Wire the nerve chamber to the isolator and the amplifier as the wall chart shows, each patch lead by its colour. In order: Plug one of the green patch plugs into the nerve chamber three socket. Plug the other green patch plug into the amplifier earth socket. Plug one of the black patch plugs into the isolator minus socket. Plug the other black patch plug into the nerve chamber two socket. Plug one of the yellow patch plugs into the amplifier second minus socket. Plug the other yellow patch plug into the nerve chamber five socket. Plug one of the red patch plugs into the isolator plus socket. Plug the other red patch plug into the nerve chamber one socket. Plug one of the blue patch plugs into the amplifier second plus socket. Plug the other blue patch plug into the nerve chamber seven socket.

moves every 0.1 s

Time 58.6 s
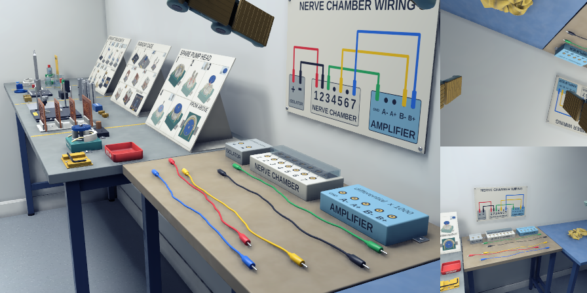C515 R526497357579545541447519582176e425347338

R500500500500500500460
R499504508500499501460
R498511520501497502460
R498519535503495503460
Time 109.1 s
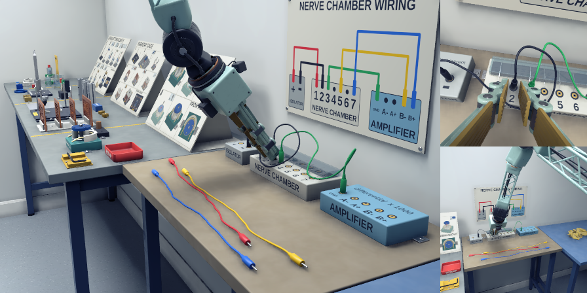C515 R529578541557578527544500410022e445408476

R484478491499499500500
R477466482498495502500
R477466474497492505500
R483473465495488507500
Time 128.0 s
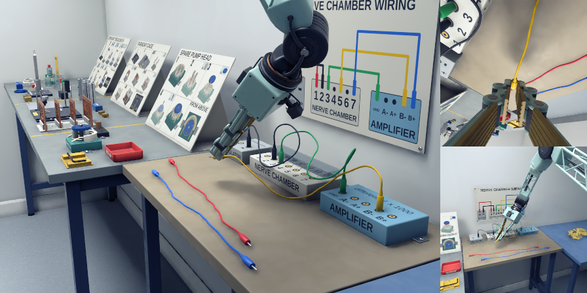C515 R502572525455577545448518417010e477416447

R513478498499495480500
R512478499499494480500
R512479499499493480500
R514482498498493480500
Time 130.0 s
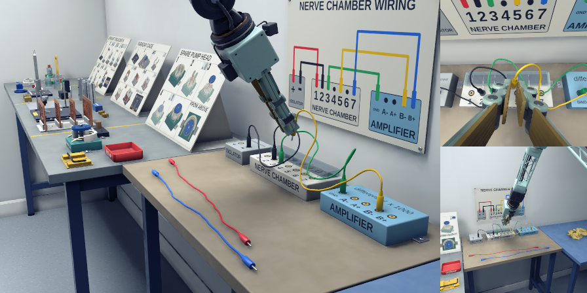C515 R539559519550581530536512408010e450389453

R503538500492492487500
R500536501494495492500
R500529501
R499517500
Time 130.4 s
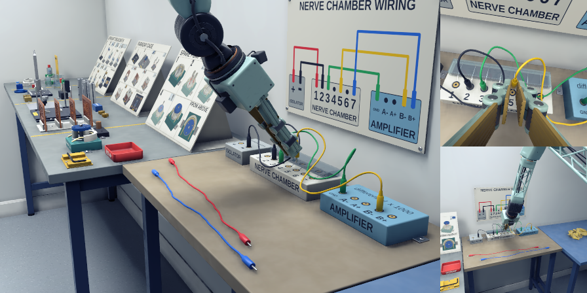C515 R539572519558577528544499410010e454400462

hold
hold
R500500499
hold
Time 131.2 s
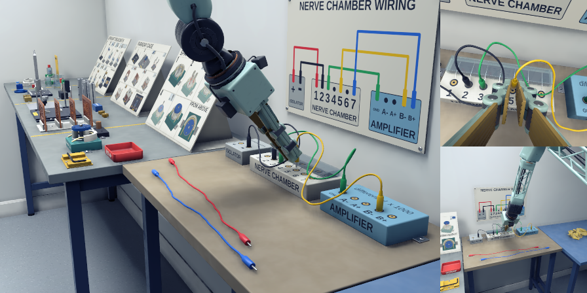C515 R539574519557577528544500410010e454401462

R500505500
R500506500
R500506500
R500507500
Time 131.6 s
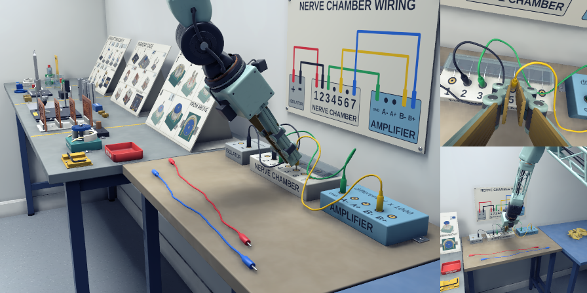C515 R539576519557577527544499410010e455403463

R500510500
R500511500
R500512500
R500513500
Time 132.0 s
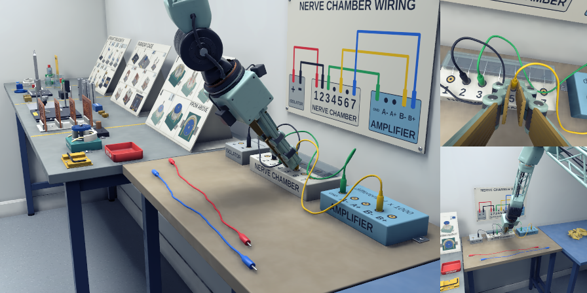C515 R539578519558577527544499410010e456405464

R501514500
hold
hold
R500506500
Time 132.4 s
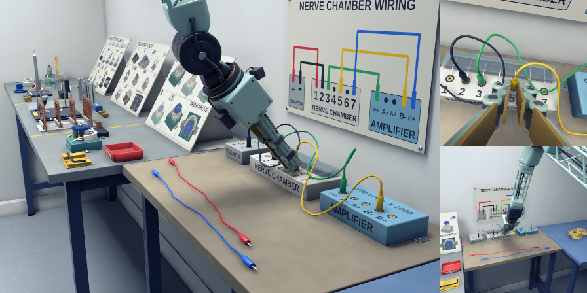C515 R539579519559576528544499410010e456406464

R500502500
R500500500
R500499500
hold
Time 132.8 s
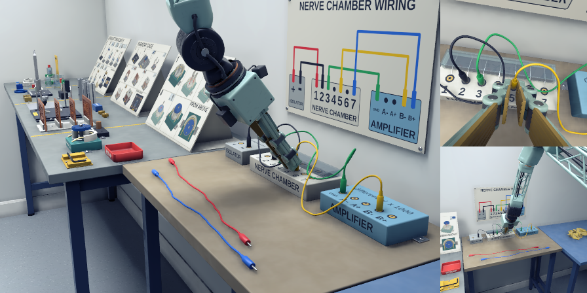C515 R539579519557577527544499410010e456405464

hold
hold
R500499500500500500511
hold
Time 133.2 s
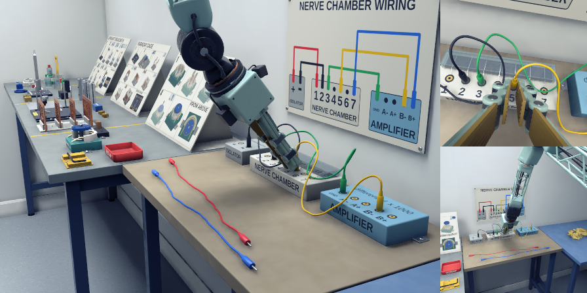C515 R539579519557578526543498410010e455405464

hold
hold
hold
hold
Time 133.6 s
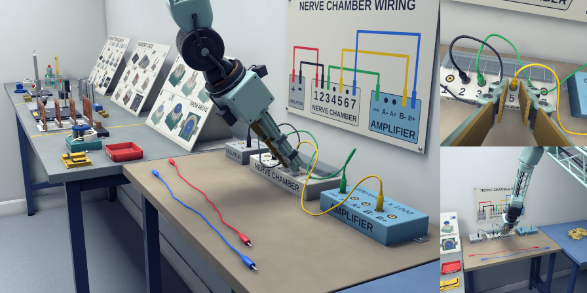C515 R539578519557577527544499410022e456405464

R492489496
R483478492501500501500
R474467491502503504500
R470469494504507509500
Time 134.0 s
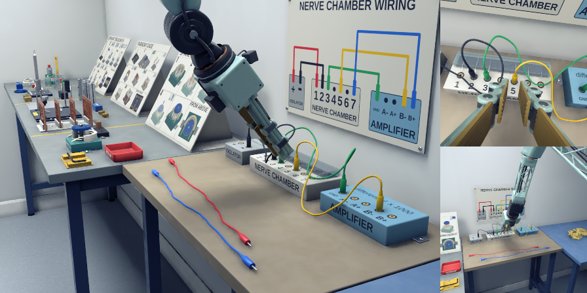C515 R532569517556579527541503409022e451397461

R470475500505510513500
R473482504506512514500
R476492509507513515500
R476496510507513516500
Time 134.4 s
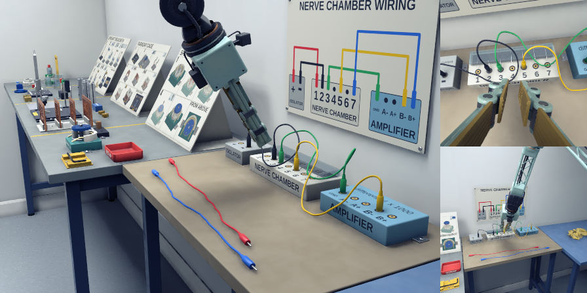C515 R521563518545585527523518404022e444387457

R477498512508512516500
R479500513508512516500
R479503513508511516500
R481502514508511516500
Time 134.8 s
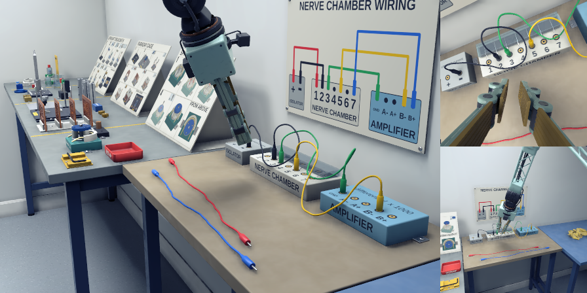C515 R512563523531590530501531405022e442385456

R482502514508511516500
R483502514508511516500
R483502514508511516500
R483502514508511516500
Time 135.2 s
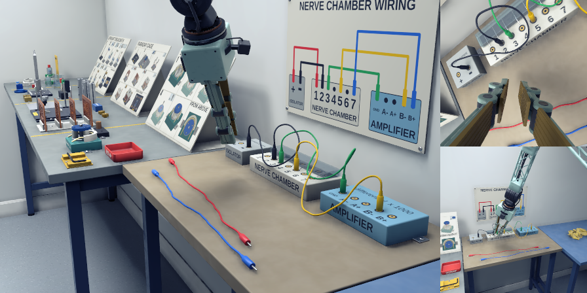C515 R505564528519592534481538409022e444386456

R483502514509511516500
R483502513509511517500
R484503512509511517500
R485503511508511517500
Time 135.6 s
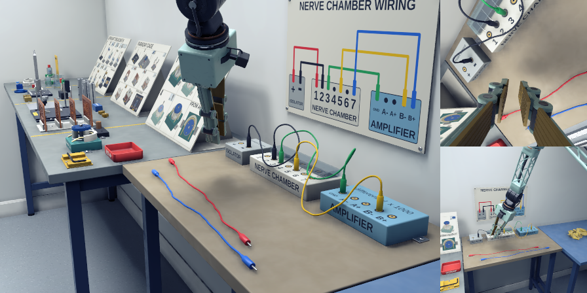C515 R497565534504590544455540421022e447388455

R485504511508511517500
R484505511508511517500
R485506511508510516500
R486507511508510516500
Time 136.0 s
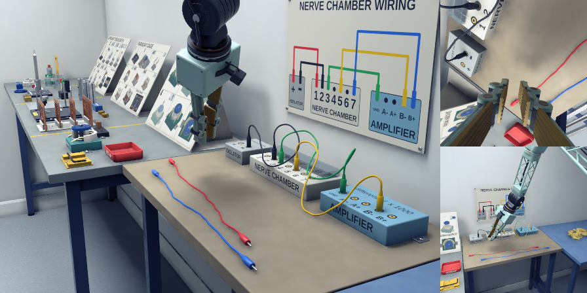C515 R491567538492585552435535433022e452393455

R487508510508511517500
R487509509508511517500
R487509509508511517500
R487511509507510517500
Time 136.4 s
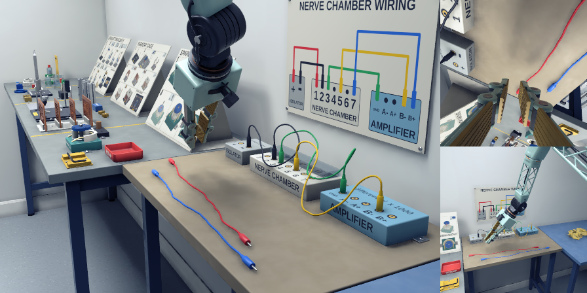C515 R485571542483576562418524448022e458399455

R488513508507511517500
R487514508507511517500
R485516509507510517500
R483520510506509516500
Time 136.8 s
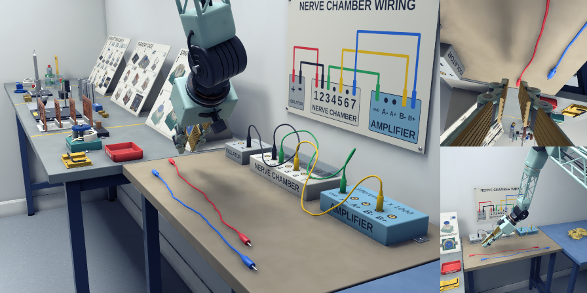C515 R479577546476566571407507463022e465410457

R483520510504506511500
R485517509502502506500
R490510506
hold
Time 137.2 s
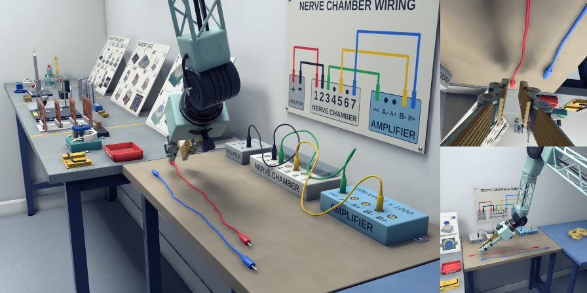C515 R474582549474562574406500466022e467418462

hold
hold
R498503508
R494504518
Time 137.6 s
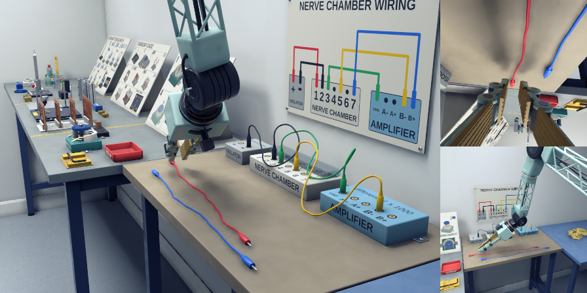C515 R474583551473562574406500466022e467419462

R491507527
R489508530
R491510527501501500500
R493512522
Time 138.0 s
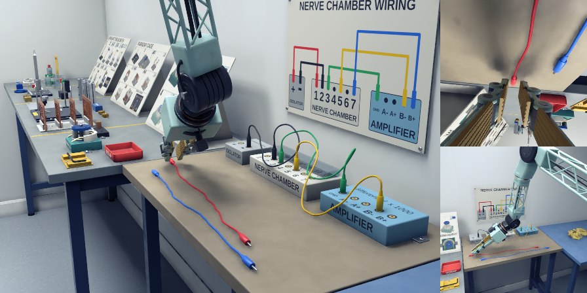C515 R470586562473562574406500466022e463423470

R496511513
R497509507
R499504503
hold
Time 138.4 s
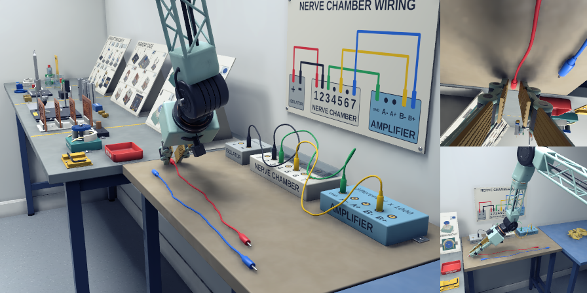C515 R469589565473561574406500466022e462427474

R500500500500500500500
R500500500500500500478
hold
hold
hold
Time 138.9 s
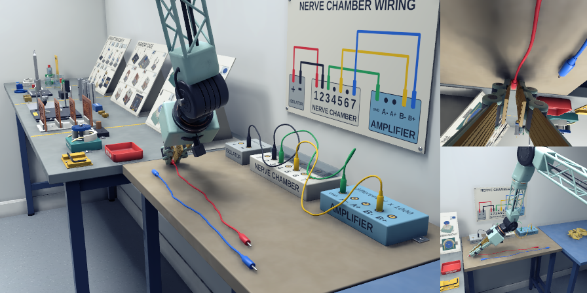C515 R469589565473561574406500466011e462427474

hold
hold
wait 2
R502487501500499497500
R505476501500498494500
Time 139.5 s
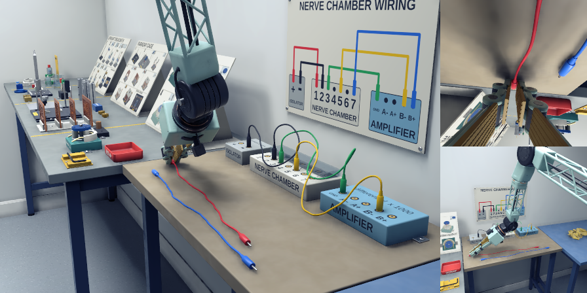C515 R469588565474561575406501466010e461426473

R508471501499495489500
R510477503498493485500
R511481504497492483500
R511483503497492482500
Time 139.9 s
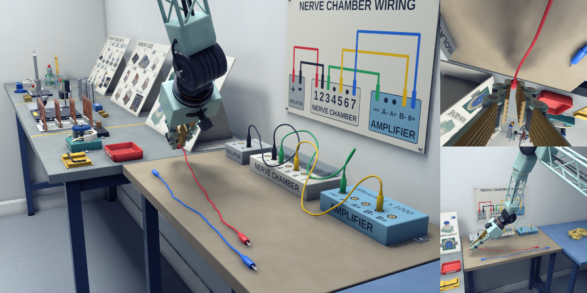C515 R473578566480567571411518457010e456414471

R511485503497491482500
R511485504497491482500
R511486504496491482500
R512486504496492482500
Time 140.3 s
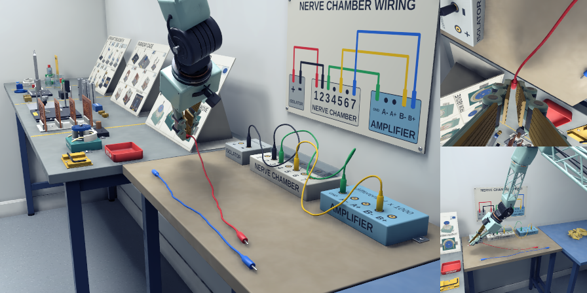C515 R478572568488574566425537445010e449405470

R513487504496492482500
R513487504496491482500
R513488505495491482500
R513490505495491482500
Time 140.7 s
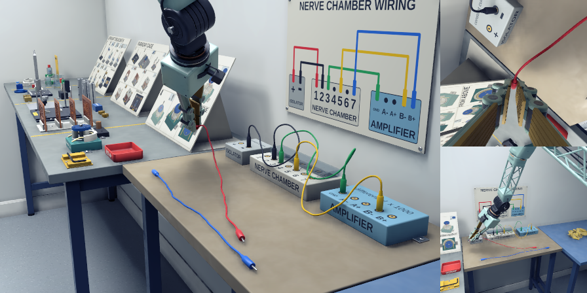C515 R483566569499579561445550434010e443399471

R513491505495491483500
R514491504494491483500
R514493505494492483500
R515494506494492483500
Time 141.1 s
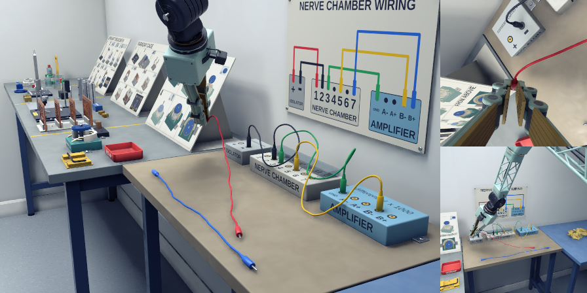C515 R489563571510583555467555423010e438396472

R515495506493491483500
R515496506492491483500
R515497506492491483500
R515497506492491484500
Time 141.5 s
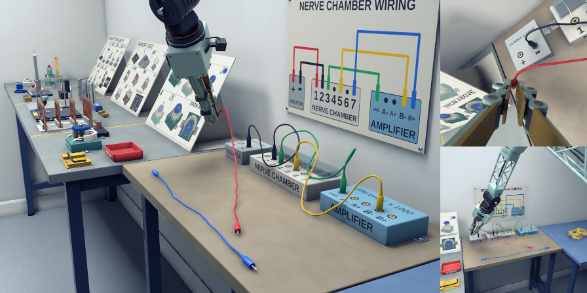C515 R495562573522585549491551415010e434396475

R515497507492491484500
R516497507492491484500
R515498507491492485500
R514498507491493486500
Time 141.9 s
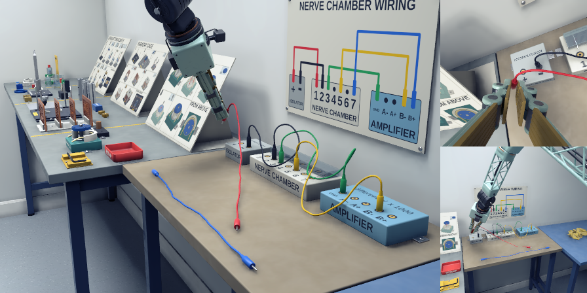C515 R501561575534584542513540409010e431397479

R514498509491493486500
R513503505489492486500
R515502508489491485500
R513506508489492485500
